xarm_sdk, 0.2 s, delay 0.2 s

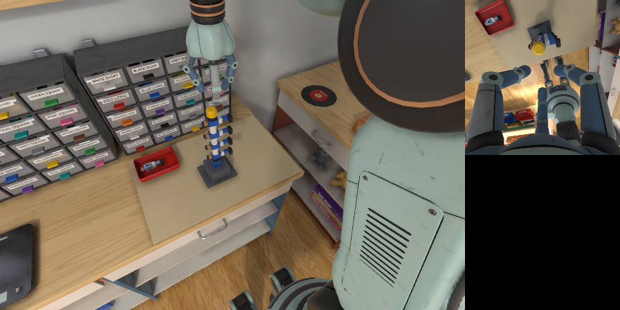R 445 10 386, 1 0 -100, -74 -68 0, 44, tips 0 -30 146, 26 15 146, -26 15 146. Base. Head -28 52. Camera 42 175 693, 55 -29 -78, -47 -88 0
arm.set_servo_cartesian([445.2, 9.7, 386.0, -179.7, -0.3, -47.4])
arm.set_gripper_position(263)
arm.move_thumb(0.0, -30.3, 146.3)
arm.move_index(26.3, 14.5, 146.4)
arm.move_middle(-25.8, 14.8, 146.4)
base.move(0.0, 0.0, 0.0)
head.move(-27.9, 51.6)

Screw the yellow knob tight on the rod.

finish()
